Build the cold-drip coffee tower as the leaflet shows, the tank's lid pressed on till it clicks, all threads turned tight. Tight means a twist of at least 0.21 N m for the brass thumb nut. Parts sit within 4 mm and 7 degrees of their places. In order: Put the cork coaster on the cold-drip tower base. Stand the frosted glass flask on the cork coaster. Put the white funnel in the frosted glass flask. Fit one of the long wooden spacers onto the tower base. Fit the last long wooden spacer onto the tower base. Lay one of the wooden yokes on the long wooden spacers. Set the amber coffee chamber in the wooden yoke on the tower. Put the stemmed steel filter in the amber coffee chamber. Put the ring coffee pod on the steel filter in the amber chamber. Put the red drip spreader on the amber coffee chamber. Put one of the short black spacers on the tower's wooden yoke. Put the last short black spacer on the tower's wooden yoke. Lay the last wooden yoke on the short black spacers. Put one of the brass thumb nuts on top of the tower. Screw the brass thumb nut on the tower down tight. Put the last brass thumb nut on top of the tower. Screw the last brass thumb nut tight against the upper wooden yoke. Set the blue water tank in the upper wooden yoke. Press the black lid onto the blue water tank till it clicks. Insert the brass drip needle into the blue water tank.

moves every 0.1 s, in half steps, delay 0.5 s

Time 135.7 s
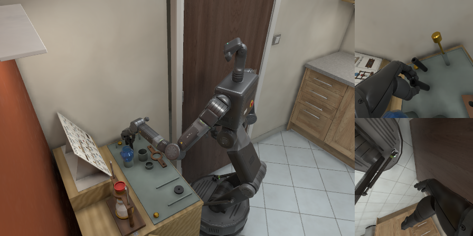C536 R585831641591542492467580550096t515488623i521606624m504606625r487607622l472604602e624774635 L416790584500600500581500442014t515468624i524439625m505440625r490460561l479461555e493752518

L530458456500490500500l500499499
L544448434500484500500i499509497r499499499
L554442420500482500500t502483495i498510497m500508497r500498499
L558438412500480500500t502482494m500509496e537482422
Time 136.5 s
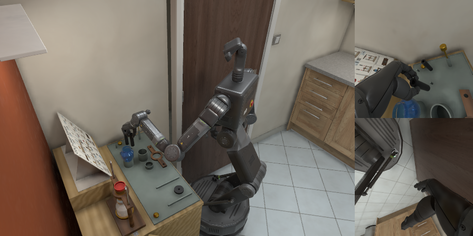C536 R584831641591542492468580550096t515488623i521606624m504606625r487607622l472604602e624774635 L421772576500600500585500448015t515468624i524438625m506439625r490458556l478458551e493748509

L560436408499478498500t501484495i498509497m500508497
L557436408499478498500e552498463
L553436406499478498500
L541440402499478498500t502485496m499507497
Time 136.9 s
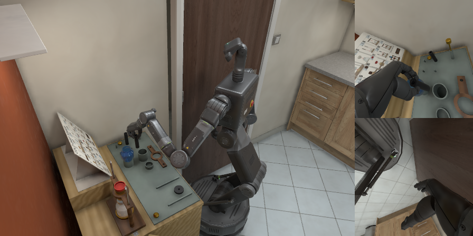C536 R585831641591542492467580550096t515488623i521606624m504606625r487607622l472604602e624774635 L433760559499600500592501460015t515468624i524439626m506440625r490457556l478458551e501743494

L526442395499478498500e537486469
L508444391499478498500i498508497e533466460
L493444387499476498500e524460461
L484448388499478498500t502486496e518460467
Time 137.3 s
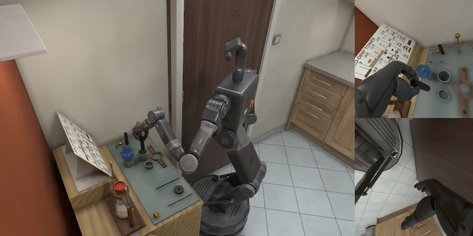C536 R585831641591542492467580550096t515488623i521606624m504606625r487607622l472604602e624774635 L445748541499600500597501474015t515469624i525439626m507439625r490457556l478458551e511740483

L480450389499478498500m500506497e512462472
L480448389499478498500e505468479
L480448389499478498500e495474489
L478450390497478500500e489472491
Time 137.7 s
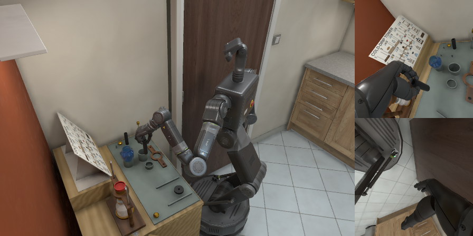C536 R585832641591542492467580550096t515488623i521606624m504606625r487607622l472604602e624775635 L451736521499600500599501489015t515469624i524439626m506440625r490457556l478458551e519738478

L478450390498476501500t501485495i498509497m500507497
L480450389498476501500
L481448388498478501500
L479448387497478500500t501484495
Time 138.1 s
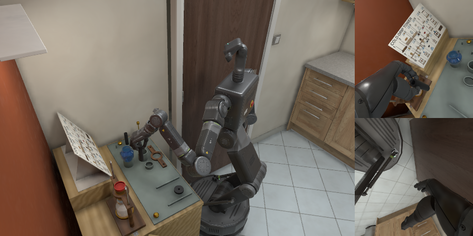C536 R585831641591542492467580550096t515488623i521606624m504606625r487607622l472604602e624775635 L448726498500600501600500504015t515469624i524439625m506440625r490457556l478458551e521731472

L478450390497478500500
L479456395497478500500i498510497
L482464402498478501500
L486482422498482501500
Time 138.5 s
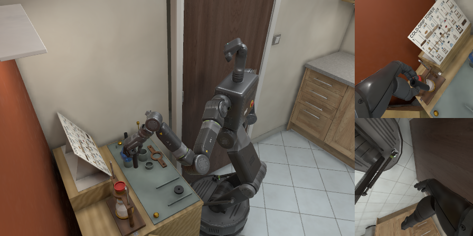C536 R585831641591542492467580550096t515488623i521606624m504606625r487607622l472604602e624775635 L444717476500600501598500519015t515469624i524439625m506440625r490457556l478458551e519726471

L489500447497486500500
L493510473
L497508492
hold
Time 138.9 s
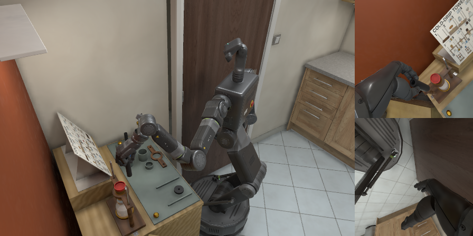C536 R585831641591542492467580550096t515488623i521606624m504606625r487607622l472604602e624775635 L440708454500600501594499533015t515469624i524439625m506440625r490457556l478458551e514717469

hold
hold
hold
hold
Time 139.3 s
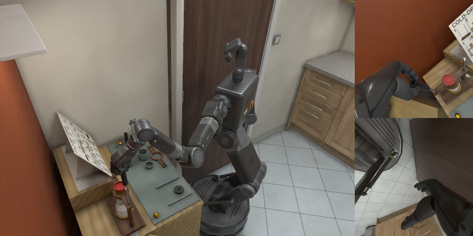C536 R585831641591542492467580550096t515488623i521606624m504606625r487607622l472604602e624775635 L438707442501600501591499542015t515469624i524439625m506440625r490457556l478458551e511712469

L496498505
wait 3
L501502504501500502500
L502508503e510508497
L502516503501500502500e515512497
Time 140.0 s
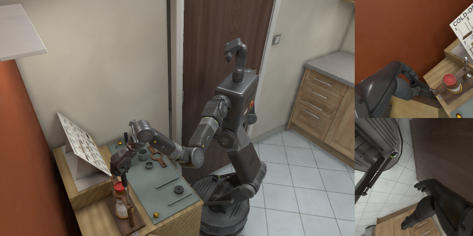C536 R585831641591542492467580550096t515488623i521606624m504606625r487607622l472604602e625775635 L438707442501600500591500542015t515469624i524439625m506440625r490457556l478458551e512713469

L502520503501500502500
L500518503
L498514504
hold
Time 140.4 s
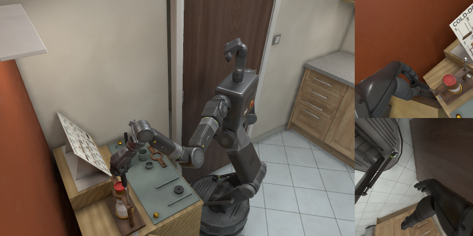C536 R585831641591542492467580550096t515488623i521606624m504606625r487607622l472604602e625775635 L438708442500600500591500542015t515469624i524439625m506440625r490457556l478458551e512713469

hold
L500498503
hold
hold
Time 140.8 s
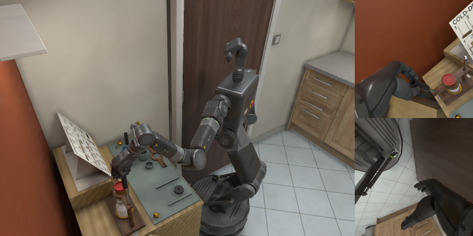C536 R585831641591542492467580550096t515488623i521606624m504606625r487607622l472604602e624774635 L438712442499600501591500542015t515469624i524439625m506440625r490457556l478458551e514716469

L500504503
L501516504
L501536504
L500552503
L500568503t501485495m500506497
L498578504
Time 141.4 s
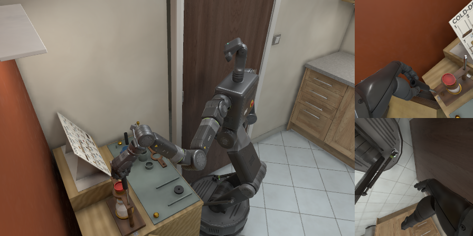C536 R585831641591542492467580550096t515488623i521606624m504606625r487607622l472604602e624774635 L438713442499600501591500542015t515469624i524439625m506440625r490457556l478458551e514717469

L498580504
L500576503
L501560504t502483495i498510496m500507498e523530505
L501546504
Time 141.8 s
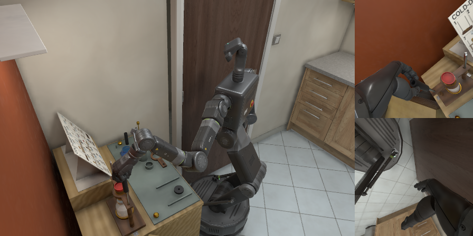C536 R585831641591542492467580550096t515488623i521606624m504606625r487607622l472604602e624774635 L438719442499600501591500542015t515469624i524439626m506440625r490457556l478458551e517721470

L500530503
L500520503
L498508504
hold
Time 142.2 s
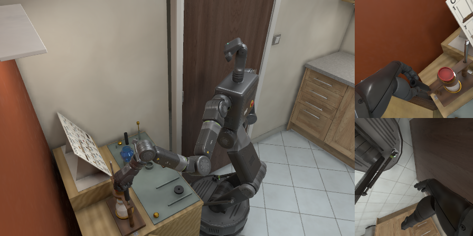C536 R585831641591542492467580550096t515488623i521606624m504606625r487607622l472604602e624774635 L438734442499600501591500542015t514469624i524439625m506439625r490457556l478458551e521729471

hold
hold
Lt501492498i499505499m500504499
L500496503t501500500i500501500m500501500
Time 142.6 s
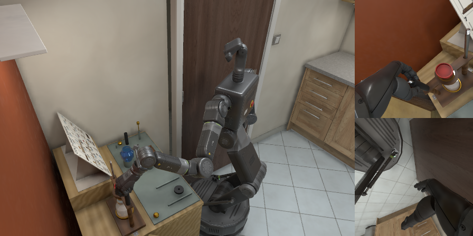C536 R585831641591542492467580550096t515488623i521606624m504606625r487607622l472604602e624774635 L438742442499600501591500542015t514469624i524439625m506439625r490457556l478458551e524733472

Lt500501500i500499500m500499500
L500494503t500501500i500498500m500498500
L501484504t500501500i500498500m500497500
L501472504t500502500i500497500m500497500
L500448503t500508500i500492500m500491500r500502504l500501503
L498432504t501502500i499498500m500498500r500501504
L498430504t501505500i499495500m500494500r500502506
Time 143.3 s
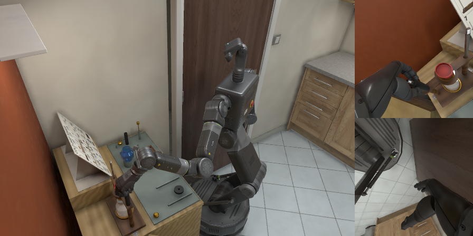C536 R585831641591542492467580550096t515488623i521606624m504606625r487607622l472604602e624774635 L438742442499600501591500542018t514471624i524437625m506438626r490457556l478458551e524733472

L499444506t501507500i500493500m500492500l501502503
L499468516500502500500r500500503l501502503
L498488531500504500500i500495500r500500502l500500502
L497506558500508500500r500500502l500500502
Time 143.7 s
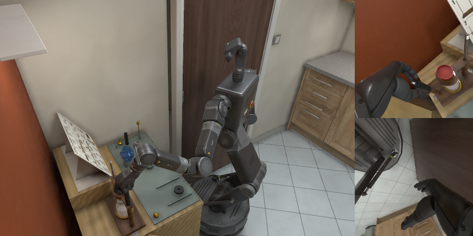C536 R585831641591542492467580550096t515488623i521606624m504606625r487607622l472604602e624774635 L438736442499600501591501542029t514475624i524432626m506432626r490458558l478459552e523731472

L496516581500510500500r500500502e515520504
L497526603500514500500r500500502l500500502
L495530614499516498500l501500502
L494534619500516500500r500501501
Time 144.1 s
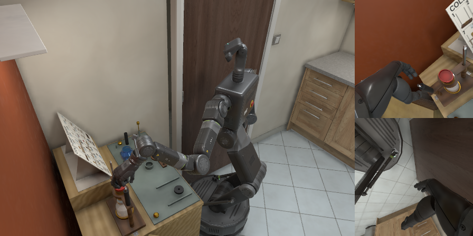C536 R585831641591542492467580550096t515488623i521606624m504606625r487607622l472604602e624774635 L438727443499600501591501541043t515482624i524425626m506424626r490459563l479461556e519726470

L494534622500516500500r500501501
L495536621502516499500
L495536621502516499500
L495536621500516500500e496506505
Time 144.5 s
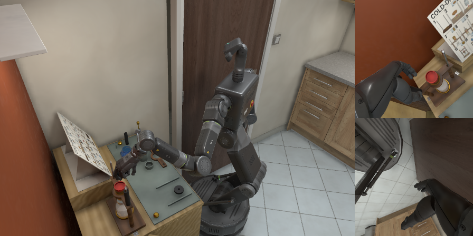C536 R585831641591542492467580550096t515488623i521606624m504606625r487607622l472604602e624774635 L437731459499600501594501534045t515483624i524424626m506423626r490459565l478461558e521729471

L495536621500516500500e491500501
L494534619500516500500e484494502
L491536622502516499500
L487534620501518502500
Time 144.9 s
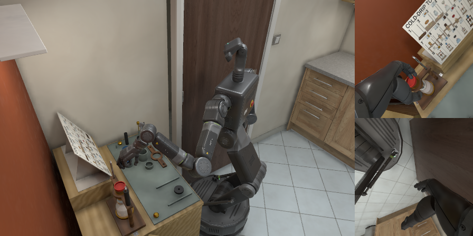C536 R585831641591542492467580550096t515488623i521606624m504606625r487607622l472604602e624774635 L436738482499600501597500524045t515483624i524424626m506423626r490460566l479461559e522734474

L484536619500518500500
L479536618500516500500
L476538621502516499500
L472538616501516502500
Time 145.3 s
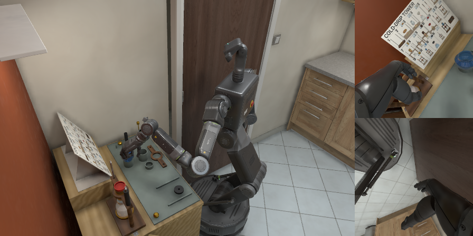C536 R585831641591542492467580550096t515488623i521606624m504606625r487607622l472604602e624775635 L435745505500600500599500514045t515483624i524424626m506423626r490460566l479461559e521734474

L470538613501516502500e436508551
L464538612501516502500
L461538614502516499500
L456538615500516500500
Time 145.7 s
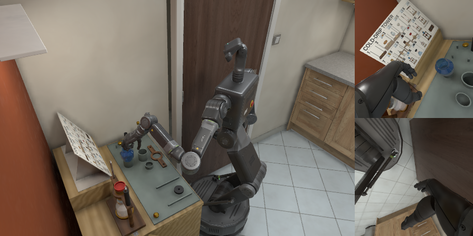C536 R585831641591542492467580550096t515488623i521606624m504606625r487607622l472604602e624774635 L432753528500600500600500502045t515483624i524424626m506423626r490460566l479461559e512730476

L456540615500516500500
L457540612500516503500
L457540612501516502500
L456538610501516502500
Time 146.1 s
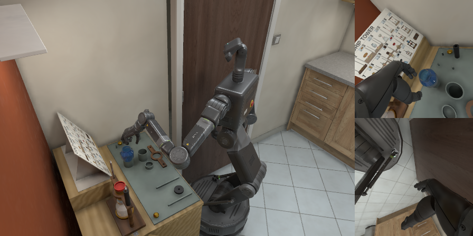C536 R585831641591542492467580550096t515488623i521606624m504606625r487607622l472604602e625774635 L426761549500600500600500491045t515483624i524424626m506423626r490460566l479461559e499730484

L456540610500516500500
L457538605498516501500
L462536598500514503500
L468528579501512502500
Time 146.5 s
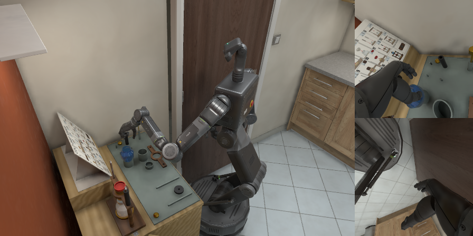C536 R585831641591542492467580550096t515488623i521606624m504606625r487607622l472604602e625774635 L418769571500600500598500481045t515483624i524424626m506423626r490460566l479461559e490740504

L477522558501508502500
L488510531
L495504513
hold
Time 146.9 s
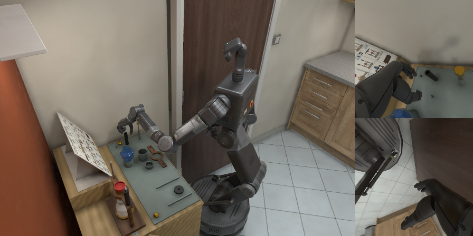C536 R585831641591542492467580550096t515488623i521606624m504606625r487607622l472604602e625774635 L410776592501600500595499470045t515483624i524424626m506423626r490460566l479461559e483743524

hold
L501500502500502500500
hold
hold
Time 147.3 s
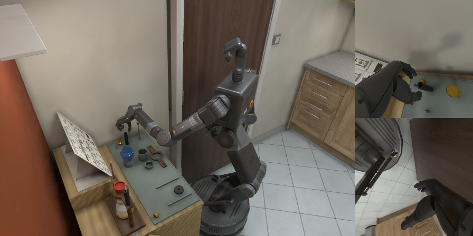C536 R584832641591542492468580550096t515488623i521606624m504606625r487607622l472604602e624774635 L405780602500600500594500466045t515483624i524424626m506423626r490460566l479461559e481743536

hold
hold
L502496499
L503496498
L503498498
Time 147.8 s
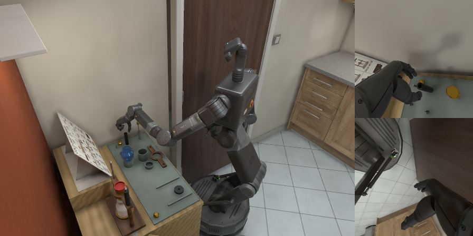C536 R584831641591542492468580550096t515488623i521606624m504606625r487607622l472604602e624774635 L405780602500600500594500465045t515483624i524424626m506423626r490460566l479461559e481743536

hold
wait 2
L501506502t500495500i500506500m501506500
L500518500500498500500
L502536499t500495500
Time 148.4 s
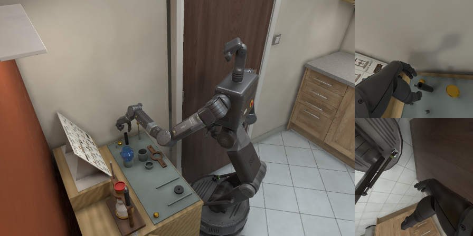C536 R584831641591542492468580550096t515488623i521606624m504606625r487607622l472604602e624774635 L406780602500600500594500465045t515483624i524424626m506423626r490460566l479461559e481743536

L503546500t500494499i500503499m500503499r500500499
L503544500t500499500i500500499m500501500r499500500
L501530502t500499500i500503500m500504500r499500500
L501514502t500497501i500503501m500505500r500500501
L501506502t500496500m500506499
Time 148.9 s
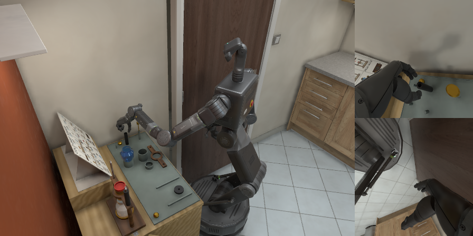C536 R584831641591542492468580550096t515488623i521606624m504606625r487607622l472604602e624774635 L405782601500600500594500465037t515480625i524428626m507428626r490460566l479461559e481744536

Lt500495500i500505500m500506500
Lt500494500i500506500m500505500
Li500506500m500505500r500500499
Lt499500500i500506500m500501500
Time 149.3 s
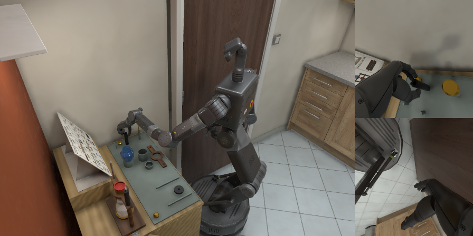C536 R584831641591542492468580550096t515488623i521606624m504606625r487607622l472604602e624774635 L406790601500600500594500466031t515476624i524430625m507431626r490460566l479461559e483746536

Lt500493498i499504499m499503499
Lt502480493i498508496m499508496r500500498l500500498
Lt504469488i498513495m499513494r500500497
Lt503475491i498512496m500511495r500500497l501500497
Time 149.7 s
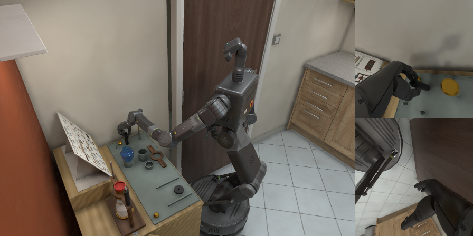C536 R584831641591542492468580550096t515488623i521606624m504606625r487607622l472604602e624774635 L406791601500600500594500466020t515471625i524436626m507438626r490460567l479461559e483746537

Lt502479493r500500497
L501494502t502481493i498512496m499509496r500500497l501499498
L501484502t502482494i499510496r500500497l500500498
L501470502t502483495i499509497m499508497r500500497l500500498
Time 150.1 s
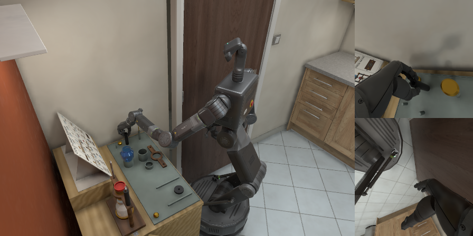C536 R584831641591542492468580550096t515488623i521606624m504606625r487607622l472604602e624774635 L405791601500600500594500466016t515470624i523438626m506439625r490460565l479461559e483746537

L501452502t502484495m500507497l500500498
L500438500r500499497l500499498
L500440497l500499498
L503454490
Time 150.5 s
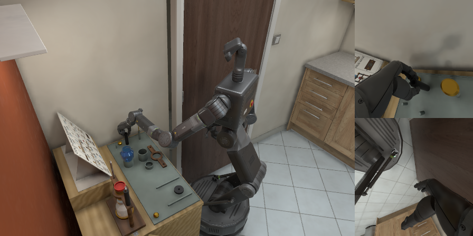C536 R584831641591542492468580550096t515488623i521606624m504606625r487607622l472604602e624774635 L406791601500600500594500466015t515469624i524438626m507440625r490460562l479461556e483746537

L503460473500498500500
L502454452500496500500t501485495r499499499l500499499e495484455
L504446426
L508440411500494500500r500499499
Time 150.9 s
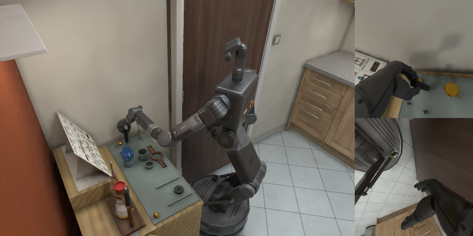C536 R584831641591542492468580550096t515488623i521606624m504606625r487607622l472604602e624774635 L405783601500600500594500466015t515469624i524438626m506440625r490460559l479460553e482744536

L508436401500494500500t502484495r500498499
L507432399499494498500t502483495
L506432398499494498500
L507432399499494498500i498510497
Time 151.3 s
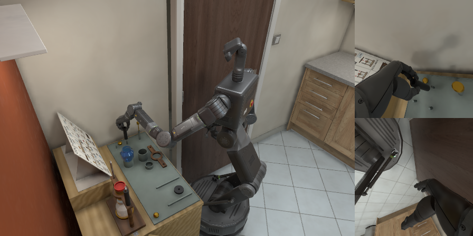C536 R584832641591542492468580550096t515488623i521606624m504606625r487607622l472604602e624774635 L406774596500600500594500467015t515469624i524438626m506440625r490459557l478459552e481742531

L506434398500494500500
L506432398500494500500
L506432398500494500500
L507432399499494498500
